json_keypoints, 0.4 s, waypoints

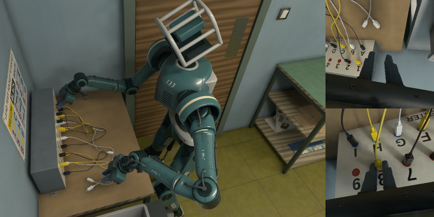R 618 -285 139, 66 0 -75, -1 100 0, 12. L 452 233 164, 63 -23 -74, 34 94 -1, 22. Base. Camera 482 843 1176, -28 -65 -70, -94 32 8
{"right": {"points": [538.5, -285.0, 228.6, 617.9, -300.5, 138.6, 617.6, -268.6, 138.5]}, "left": {"points": [376.3, 260.7, 252.2, 459.3, 252.3, 163.4, 445.0, 212.9, 163.7]}, "base": [0.0, 0.0, 0.000]}

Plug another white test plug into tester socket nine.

{"right": {"points": [536.6, -284.6, 229.7, 616.0, -307.6, 139.7, 615.7, -260.7, 139.6]}, "left": {"points": [375.9, 260.9, 252.4, 458.9, 252.5, 163.6, 444.5, 213.1, 163.9]}, "base": [-0.2, 0.0, 0.000]}
